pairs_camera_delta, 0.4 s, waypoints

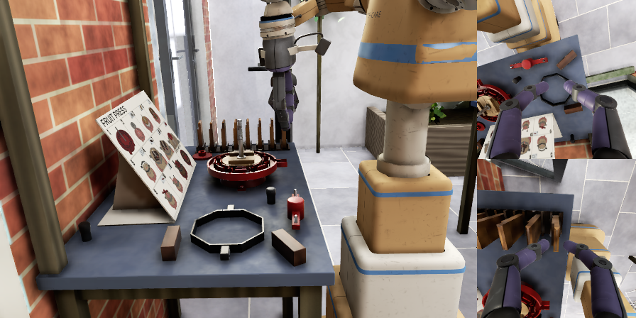R 168 -171 1418, 6 94 33, 100 -4 -6, 20, tips 0 -19 146, 0 18 147. L 90 -74 715, 15 92 37, -28 40 -87, 22, tips 0 19 146, 0 -19 146. Base. Camera 441, -5 -95 -32

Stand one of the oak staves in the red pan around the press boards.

R: position x=+1 y=+22 z=+7 rotation rx=-0.3 ry=-0.8 rz=+0.0 grip=-10 thumb thumb_x=+0 thumb_y=+5 thumb_z=+0 index index_x=+0 index_y=-5 index_z=+0 | L: position x=+0 y=+0 z=-1 rotation rx=+0.1 ry=+0.0 rz=+0.0 grip=+1 index index_x=+0 index_y=-1 index_z=+0 | base forward=+0 left=+0 turn_left=+0.0
